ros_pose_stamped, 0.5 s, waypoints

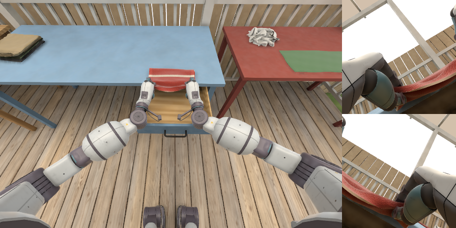R 763 -101 824, 86 7 -50, 50 4 87, 2, tips 22 41 154, 30 63 155, 6 63 154. L 760 110 824, 86 -10 -50, -50 5 -86, 1, tips 23 -41 154, 30 -64 155, 5 -63 154. Base. Head 0 58. Camera 200 0 1393, 53 0 -85, 0 -100 0
right_pose: {position: {x: 0.7629, y: -0.1014, z: 0.8240}, orientation: {x: 0.586, y: 0.636, z: 0.369, w: 0.339}}
right_gripper: {position: 0.0016}
right_thumb: {thumb_x: 0.0219, thumb_y: 0.0413, thumb_z: 0.1543}
right_index: {index_x: 0.0299, index_y: 0.0633, index_z: 0.1551}
right_middle: {middle_x: 0.0057, middle_y: 0.0632, middle_z: 0.1540}
left_pose: {position: {x: 0.7600, y: 0.1099, z: 0.8236}, orientation: {x: -0.577, y: 0.646, z: -0.375, w: 0.330}}
left_gripper: {position: 0.0014}
left_thumb: {thumb_x: 0.0226, thumb_y: -0.0413, thumb_z: 0.1544}
left_index: {index_x: 0.0298, index_y: -0.0636, index_z: 0.1552}
left_middle: {middle_x: 0.0055, middle_y: -0.0625, middle_z: 0.1537}
base: {forward: 0.0000, left: 0.0000, turn_left: 0.000}
head: {pan: 0.001, tilt: 1.012}

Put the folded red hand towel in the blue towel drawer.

right_pose: {position: {x: 0.7621, y: -0.1093, z: 0.9418}, orientation: {x: 0.645, y: 0.731, z: 0.167, w: 0.147}}
right_gripper: {position: 0.0000}
right_thumb: {thumb_x: 0.0263, thumb_y: 0.0826, thumb_z: 0.1365}
right_index: {index_x: 0.0281, index_y: 0.0366, index_z: 0.1424}
right_middle: {middle_x: 0.0066, middle_y: 0.0534, middle_z: 0.1488}
left_pose: {position: {x: 0.7603, y: 0.1044, z: 0.9392}, orientation: {x: -0.633, y: 0.741, z: -0.171, w: 0.143}}
left_gripper: {position: 0.0000}
left_thumb: {thumb_x: 0.0262, thumb_y: -0.0826, thumb_z: 0.1365}
left_index: {index_x: 0.0282, index_y: -0.0365, index_z: 0.1425}
left_middle: {middle_x: 0.0066, middle_y: -0.0532, middle_z: 0.1487}
head: {pan: 0.002, tilt: 1.012}
